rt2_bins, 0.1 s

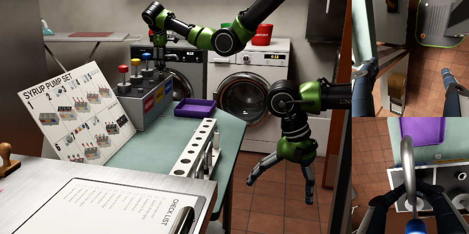R 633 -486 984, -1 -1 -100, 4 100 -1, 0, tips 0 -11 145, 12 -4 140, -12 14 146. L 130 218 846, 25 0 -97, -97 3 -25, 126, tips 0 75 145, 12 -74 147, -12 -74 147. Base. Camera 181 1076 1340, 23 -91 -34, -97 -24 -1

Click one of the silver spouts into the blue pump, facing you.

0 128 128 124 128 128 128 255 128 128 128 128 128 128 128 128 128 128 128 128 128 128 128 0 128 128 128 128 128 128 128 128 128 128 128 128
